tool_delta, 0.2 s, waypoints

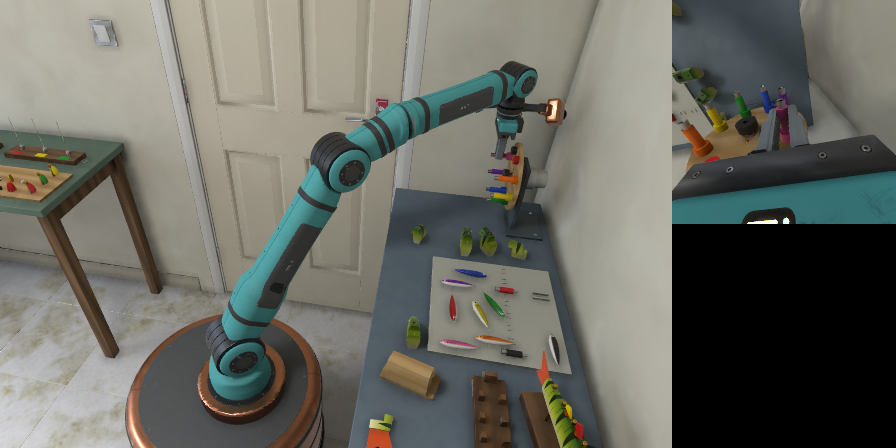R 490 673 1220, 1 100 -1, 20 1 98, 13. Base. Camera 875, 0 61 79, 100 0 0

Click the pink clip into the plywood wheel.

R494499500500500500487 B500500500
